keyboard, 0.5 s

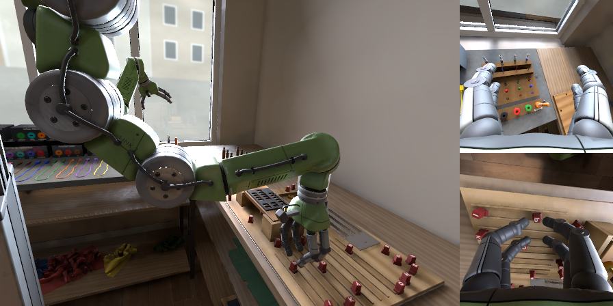R 192 367 432, 0 100 0, -47 -1 88, 21, tips 18 -19 147, 18 18 147, -18 18 147, -18 -18 147. L -396 73 1200, 10 62 78, 96 -26 8, 126, tips 18 74 147, 18 -74 147, -18 -74 147, -18 74 147. Base. Camera 425, 1 27 96, 100 -5 0

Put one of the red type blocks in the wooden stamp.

R> f4 w1
